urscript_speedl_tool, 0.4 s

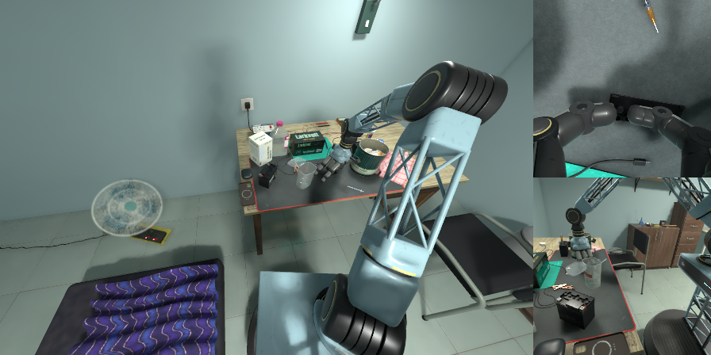R 389 734 709, -3 100 -3, -85 -4 -52, 11, tips 0 -18 158, 30 124 157, 0 16 160, -30 124 157. Base. Head 2 48. Camera 1497, 0 74 67, 100 0 0

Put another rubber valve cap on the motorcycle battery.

speedl(in_tool([-0.003, -0.002, 0.009, 0.00, 0.00, 0.00]), a=5)
rq_move(236)
set_thumb([0.000, 0.000, 0.000])
set_index([0.000, 0.000, 0.000])
set_middle([0.000, 0.000, 0.000])
set_ring([0.000, 0.000, 0.000])
set_base([0.000, 0.000, 0.000])
set_head([0.00, 0.00])
